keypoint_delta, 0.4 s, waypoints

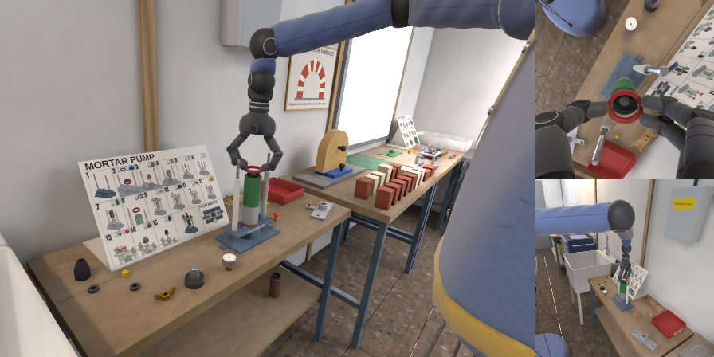R -19 283 906, -1 100 -2, -98 -1 18, 46, tips 0 -36 160, 15 33 161, -15 34 160. Base. Camera 528, 3 33 94, 100 -9 0

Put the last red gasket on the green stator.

R501507500485500502513501497t500503499i500497499m500498499 B500500500
